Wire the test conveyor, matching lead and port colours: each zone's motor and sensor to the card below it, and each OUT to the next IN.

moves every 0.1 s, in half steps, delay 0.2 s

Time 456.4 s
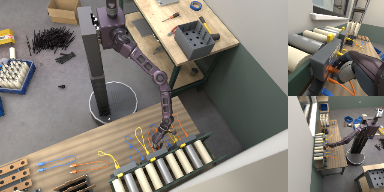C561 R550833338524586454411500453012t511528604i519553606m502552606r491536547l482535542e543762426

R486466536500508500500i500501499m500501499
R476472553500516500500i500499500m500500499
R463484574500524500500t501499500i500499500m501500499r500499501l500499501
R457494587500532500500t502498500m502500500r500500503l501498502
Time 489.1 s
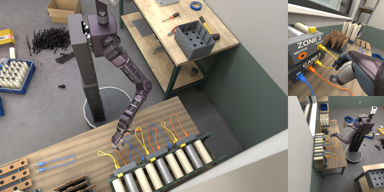C561 R488831337526589464418501442021t512522604i520556605m505556606r492534556l482533550e521793429

R499496502
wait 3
B498500501
B492500503
B483501506
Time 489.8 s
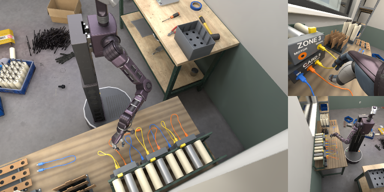C561 R488831337526589464418501442021t512522604i520556605m505556606r492534556l482533550e521793429

B472502510
B462502514
B454502517
B447502520
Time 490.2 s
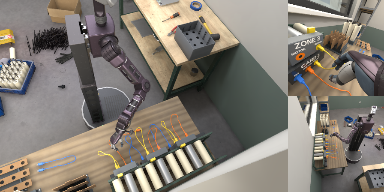C561 R485831336527590464419500441021t512522604i520556605m505556606r492534556l482533550e516793429

B441503522
B436503524
B432503525
B431502526
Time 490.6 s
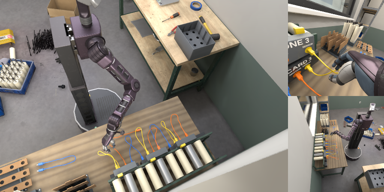C561 R472831333529589466423501437021t512522604i520556605m505556606r492534556l482533550e498793428

B430502526
B432502525
B434503524
B438503523
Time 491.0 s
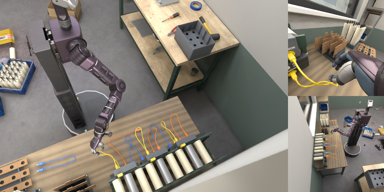C561 R455831329531589468428501431021t512522604i520556605m505556606r492534556l482533550e475793425

B444503521
B450502519
B458502516
B468501512
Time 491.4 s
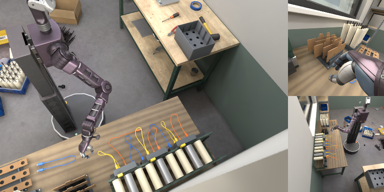C561 R439831323534589470433501426021t512522604i520556605m505556606r492534556l482533550e449793420

B477501509
B487501505
hold
hold
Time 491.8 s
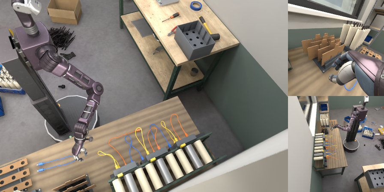C561 R432831320535589472435501424021t512522604i520556605m505556606r492534556l482533550e442793418

hold
hold
hold
hold
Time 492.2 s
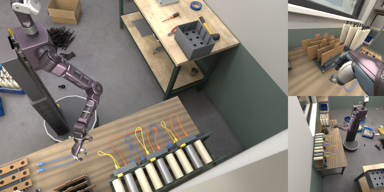C561 R432831320534589472435501424021t512522604i520556605m505556606r492534556l482533550e441793418

hold
hold
R513504513500494500500
R528510524500488500500
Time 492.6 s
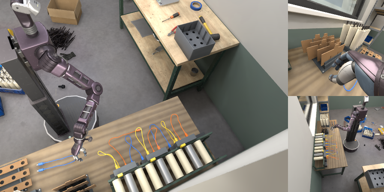C561 R432831320535589472435501424021t512522604i520556605m505556606r492534556l482533550e441793418

R541514541500482500500
R550514552500476500500
R562518562500470500500e469526555
R568522568500468500500e466524558
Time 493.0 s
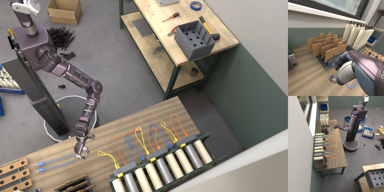C561 R438833325537590475443501418021t512522604i520556605m505556606r492534556l482533550e439795425

R573526574500466500500e473516558
R572524576500466500500e478508554
R573524574500466500500e480508548
R573522572500466500500e476508541
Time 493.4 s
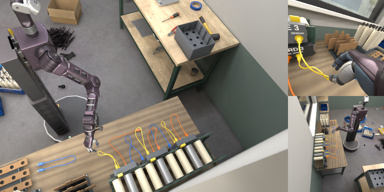C561 R451837337541590483460500408021t512522604i520556605m505556606r492534556l482533550e435798434

R573524572500464500500e465518531
R573524574500464500500e462516526
R570524575500466500500e474510521
R571522573500466500500e486502518
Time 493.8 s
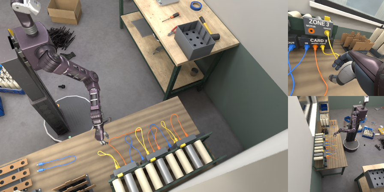C561 R466842352543590493484500401021t512522604i520556605m505556606r492534556l482533550e430800443

R573524572500464500500e492502512
R575524573500464500500e485508501
R573522572501466498500e473520487
R566522568501468498500e467526472
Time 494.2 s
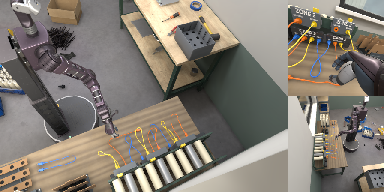C561 R484848370542590505511500401021t512522604i520556605m505556606r492534556l482533550e425802447

R559526557500474500500e474524464
R548530541500484500500e487516462
R536532524501492498500e501506471
R525526514501496498500e510500482
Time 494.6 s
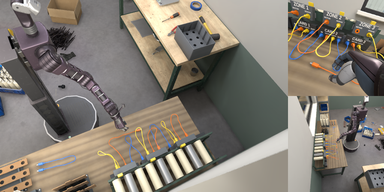C561 R497853383540591513531500405021t512522604i520556605m505556606r492534556l482533550e420806442

R515514507e509498490
R505504504
hold
hold
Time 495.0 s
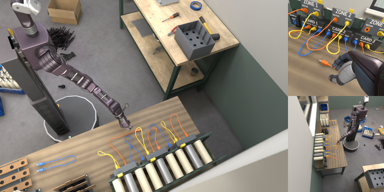C561 R502858385540590515534500406021t512522604i520556605m505556606r492534556l482533550e422806440

hold
hold
R498498499
R499498497
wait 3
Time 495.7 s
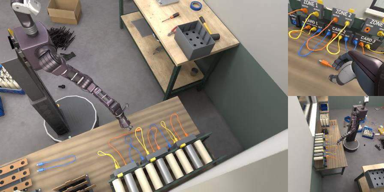C561 R502858385541590515534500406021t512522604i520556605m505556606r492534556l482533550e422806439

R508504507
R519510513
R530516518
R534520517
R540520507
